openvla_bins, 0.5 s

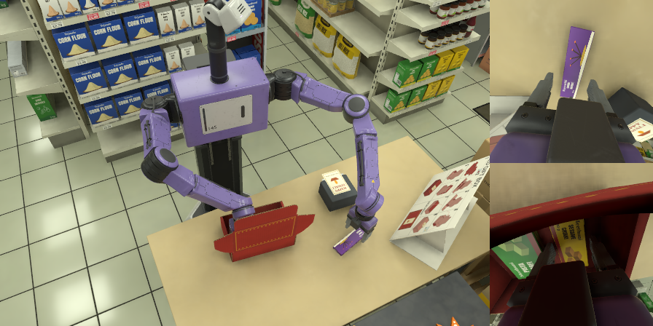R -6 291 1528, 1 64 77, -96 22 -17, 68. L 425 261 1485, 1 64 77, -62 -59 51, 68. Base. Camera 2181, -1 -64 -77

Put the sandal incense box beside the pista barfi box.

128 128 128 128 128 128 185 125 148 154 128 129 129 186 128 128 128
